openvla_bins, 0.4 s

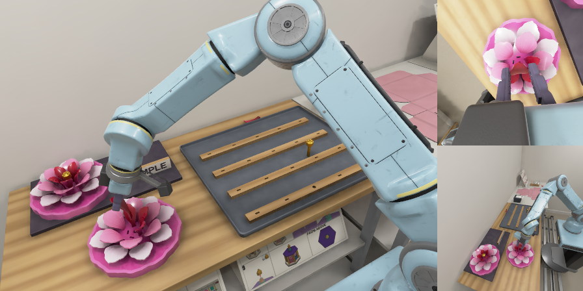R -222 128 674, -31 80 52, -9 -57 82, 29. Base. Camera 615, -8 -81 -59

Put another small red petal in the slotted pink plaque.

120 149 143 140 105 142 73 128 128 128
